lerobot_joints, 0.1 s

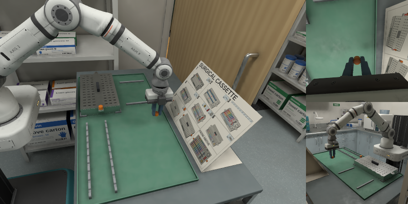R joints 9 47 78 0 54 -99, 696 -100 79, 0 0 -100, 100 0 0, 18. Torso joints 533. Base. Camera 436 -720 640, 29 75 -60, 95 -29 10
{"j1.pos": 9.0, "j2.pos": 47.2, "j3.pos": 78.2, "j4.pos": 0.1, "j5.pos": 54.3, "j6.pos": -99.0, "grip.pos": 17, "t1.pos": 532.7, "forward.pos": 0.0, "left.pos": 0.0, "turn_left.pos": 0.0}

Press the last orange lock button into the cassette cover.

{"j1.pos": 5.4, "j2.pos": 42.4, "j3.pos": 84.5, "j4.pos": 0.1, "j5.pos": 53.1, "j6.pos": -95.5, "grip.pos": 0, "t1.pos": 532.6, "forward.pos": 0.0, "left.pos": 0.0, "turn_left.pos": 0.0}
